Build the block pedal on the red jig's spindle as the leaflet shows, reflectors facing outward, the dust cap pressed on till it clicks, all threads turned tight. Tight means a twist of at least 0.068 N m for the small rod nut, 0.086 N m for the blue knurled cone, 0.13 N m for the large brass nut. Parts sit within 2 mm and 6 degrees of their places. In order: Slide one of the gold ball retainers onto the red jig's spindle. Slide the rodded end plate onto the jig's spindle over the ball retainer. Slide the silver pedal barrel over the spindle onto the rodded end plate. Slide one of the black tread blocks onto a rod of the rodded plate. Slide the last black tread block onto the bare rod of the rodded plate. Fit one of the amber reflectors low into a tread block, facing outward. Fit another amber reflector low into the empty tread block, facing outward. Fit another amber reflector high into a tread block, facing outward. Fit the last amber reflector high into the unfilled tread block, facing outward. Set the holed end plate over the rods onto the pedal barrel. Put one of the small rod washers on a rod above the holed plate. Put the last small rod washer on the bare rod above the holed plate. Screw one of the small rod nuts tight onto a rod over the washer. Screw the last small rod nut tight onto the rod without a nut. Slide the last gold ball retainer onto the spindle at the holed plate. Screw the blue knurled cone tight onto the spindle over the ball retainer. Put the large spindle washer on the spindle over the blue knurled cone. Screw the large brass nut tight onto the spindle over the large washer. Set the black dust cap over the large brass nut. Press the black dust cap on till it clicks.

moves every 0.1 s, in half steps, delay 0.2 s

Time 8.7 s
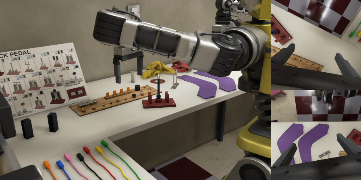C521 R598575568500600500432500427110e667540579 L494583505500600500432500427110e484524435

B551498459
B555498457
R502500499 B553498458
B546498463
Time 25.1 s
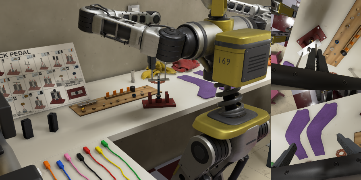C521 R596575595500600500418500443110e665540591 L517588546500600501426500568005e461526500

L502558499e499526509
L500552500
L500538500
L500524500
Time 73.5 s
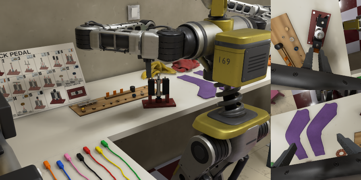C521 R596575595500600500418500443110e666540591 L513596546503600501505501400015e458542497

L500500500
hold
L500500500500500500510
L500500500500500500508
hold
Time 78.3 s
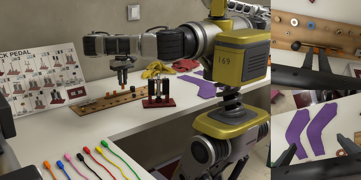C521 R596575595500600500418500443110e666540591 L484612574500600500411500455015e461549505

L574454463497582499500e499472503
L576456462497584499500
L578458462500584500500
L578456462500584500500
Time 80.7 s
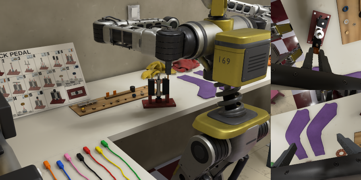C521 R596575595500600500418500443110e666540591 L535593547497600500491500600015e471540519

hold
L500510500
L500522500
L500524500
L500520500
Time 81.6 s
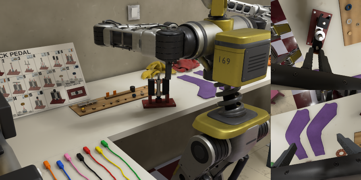C521 R596575595500600500418500443110e666540591 L535599547497600500491500600015e471543519

L500498500500500500510
L500500500500500500508
hold
hold
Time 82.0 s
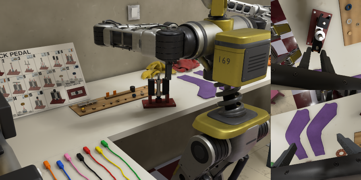C521 R596575595500600500418500443110e666540591 L535599547497600500491500600023e470543519

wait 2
L500488500
L500478500
L498474501
L494474502500502500500
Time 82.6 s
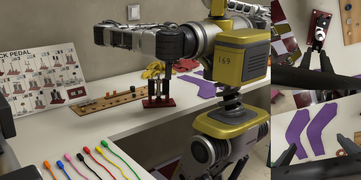C521 R596575595500600500418500443110e666540591 L535597547497600500491500600023e470541519

L481464507500508500500
L462460513500518500504
L436478523499530498500
L413502531499540498500
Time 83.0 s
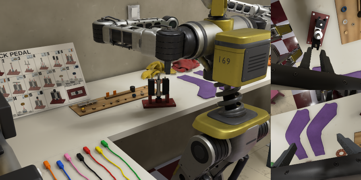C521 R596575595500600500418500443110e666540591 L532590549497600500496499600023e468538516

L402522535500546500500
L402536535500548500500e472518452
L402540535499548498500
L402540535499548498500
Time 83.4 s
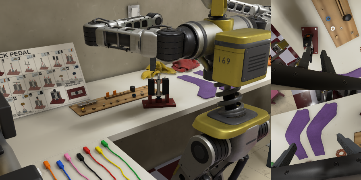C521 R596575595500600500418500443110e666540591 L513591555498600501526500596027e461542504

L402542535500548500500
L402544535500548500500
L406544534500546500500
L411542532502544499500
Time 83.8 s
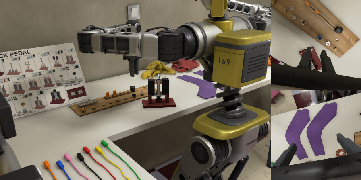C521 R596575595500600500418500443110e665540591 L491600563500600500559500581027e458547499

L428540525500536500500
L449538518501526502500e504510505
L476534511501514502500e503508503
L493530505e502506506
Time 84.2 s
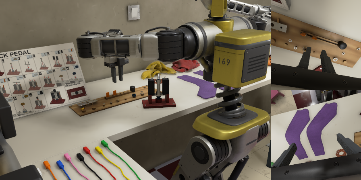C521 R596575595500600500418500443110e665540591 L473610569500600499579500561027e459550499

L501518502500502500500e501506504
hold
hold
hold
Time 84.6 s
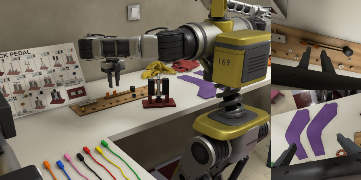C521 R596575595500600500418500443110e665540591 L471615570500600499582500557027e459551500

L500518500
L498534501500498500500
L498536501
L500528500
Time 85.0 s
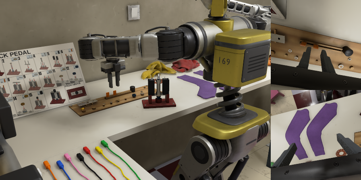C521 R596575595500600500418500443110e665540591 L471617570500600499582500557027e459553500

L502516499
hold
hold
L500500500502500499484
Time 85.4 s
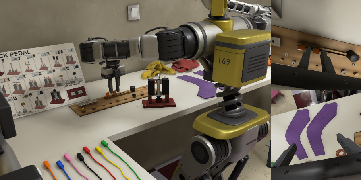C521 R596575595500600500418500443110e665540591 L471622570500600499582500558027e460555500

hold
hold
hold
hold
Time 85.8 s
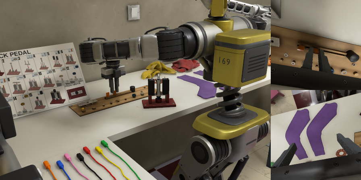C521 R596575595500600500418500443110e665540591 L471622570500600500582499558015e459555500

hold
L500482500
L500468500
L500468500
L502476499
L511464496498494501500
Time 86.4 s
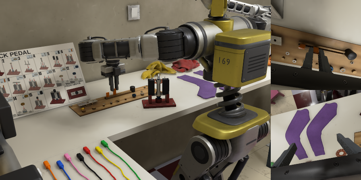C521 R596575595500600500418500443110e665540591 L471618570500600501582500558015e459553499

L526448491498486501500
L555436482500476500500
L580434474500464500500e497468497
L592442467500456500500e499468503
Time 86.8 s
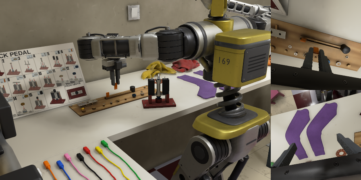C521 R596575595500600500418500443110e665540591 L476609568500600500577500564015e458549498

L598450465499454498500
L604454463497452499500
L604454463497450499500
L604454465499450498500
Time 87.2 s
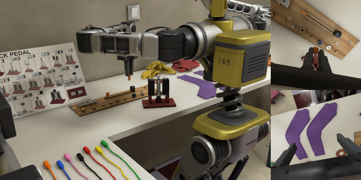C521 R596575595500600500418500443110e665540591 L496596561500600501552500585015e459543500

L604456465499452498500
L602460464498452501500
L598468465498454501500e535466551
L580486474499462498500e532474542
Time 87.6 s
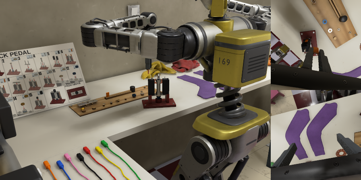C521 R596575595500600500418500443110e665540591 L519586553500600500518500598015e464537510

L557504482499472498500
L530522489499484498500
L511530496
L502522499
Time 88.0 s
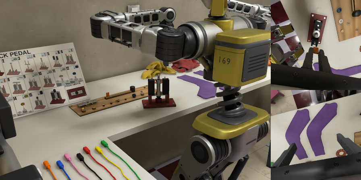C521 R596575595500600500418500443110e665540591 L535584548500600500492500600015e470534517

hold
hold
hold
L498512501501500502500
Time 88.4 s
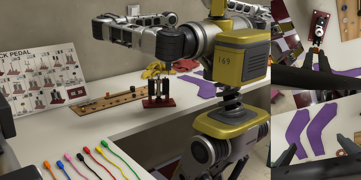C521 R596575595500600500418500443110e666540591 L535588547500600500491500600015e470536517

L496524501501500504500
L497526499501500504500
L500522500
L500512500
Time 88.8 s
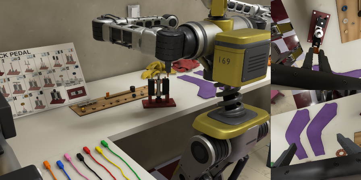C521 R596575595500600500418500443110e666540591 L535592548498600501491499600015e470538518

hold
hold
L500498500
L500496500
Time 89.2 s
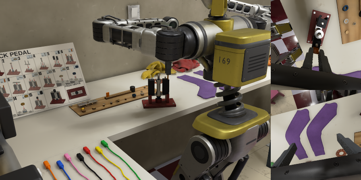C521 R596575595500600500418500443110e666540591 L535593547498600501491499600015e470538518

L498494501
hold
L498502501
L500504500
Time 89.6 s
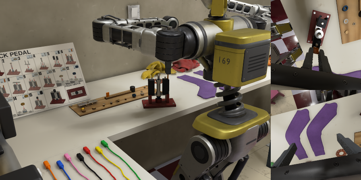C521 R596575595500600500418500443110e666540591 L535592547498600501491499600015e470538518

L500506500
hold
L500502500
hold
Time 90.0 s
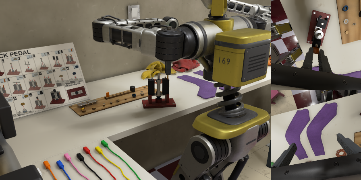C521 R596575595500600500418500443110e666540591 L535593548498600501491499600015e470538518

hold
L500498500
L500496500
L500496500
hold
L500500500
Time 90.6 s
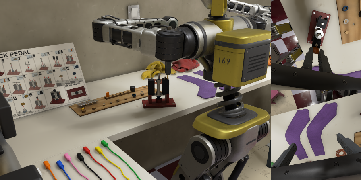C521 R596575595500600500418500443110e666540591 L535593548498600501491499600015e470538518

L500504500
hold
L500504500
L500504500
hold
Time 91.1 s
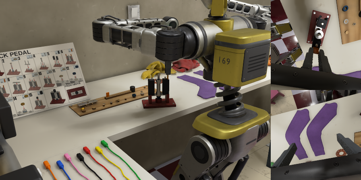C521 R596575595500600500418500443110e666540591 L535593548498600501491499600015e470538518

hold
L500498500
L500496500
L502496499
hold
L500500500
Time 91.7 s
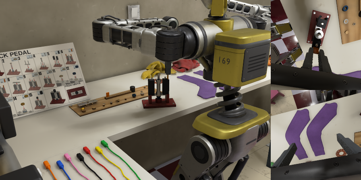C521 R596575595500600500418500443110e666540591 L535593547498600501491499600015e470538518

L500504500
L499506498
L499504498
L500502500
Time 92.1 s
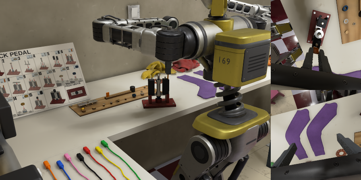C521 R596575595500600500418500443110e666540591 L535593547498600501491499600015e470538518

hold
hold
L498512501
L500524500
L500524500
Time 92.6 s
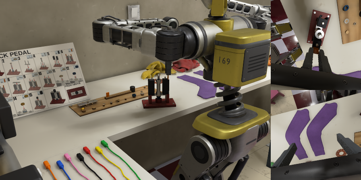C521 R596575595500600500418500443110e666540591 L535594547498600501491499600015e470539518

L500520500
hold
hold
L500500500
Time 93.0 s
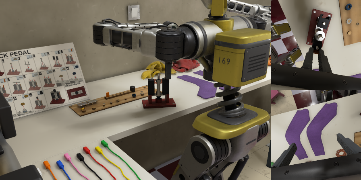C521 R596575595500600500418500443110e666540591 L535599547498600501491499600015e470542518

hold
L500500500500500500510
L500500500500500500508
hold
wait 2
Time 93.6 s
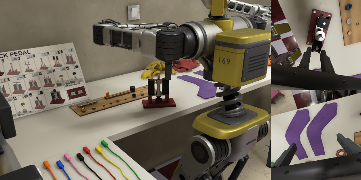C521 R596575595500600500418500443110e666540591 L535599547498600501491499600023e470542518

hold
L500490500
L500478500
L498474501500498500500
L494474500500492500500
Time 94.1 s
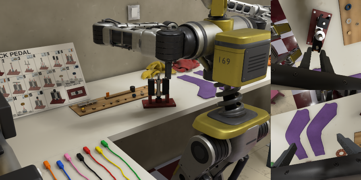C521 R596575595500600500418500443110e666540591 L535596547498600501491499600023e470540518

L476470504500472500500
L456468507500450500504e478478468
L439478509500430500500e469480454
L429490508499418498500
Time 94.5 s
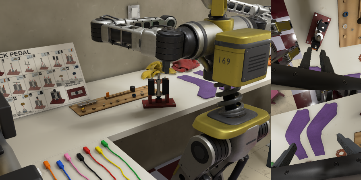C521 R596575595500600500418500443110e666540591 L530590548498600500471499596023e467537514

L425500510499412498500
L425508510500412500500
L427512509500412500500
L426512512500412500500
